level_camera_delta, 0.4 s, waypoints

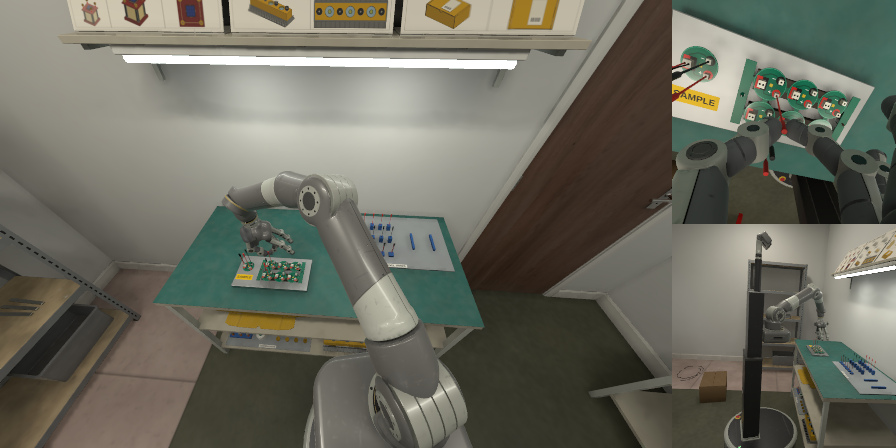R -283 745 566, 11 99 2, 97 -11 23, 1, tips 0 -14 175, 30 98 174, 0 11 178, -30 98 175. Base. Head -7 46. Camera 896, 0 72 70, 100 0 0

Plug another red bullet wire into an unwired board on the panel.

R500510500500500500499t500515493i500497501m500477489r500497501 B500500500
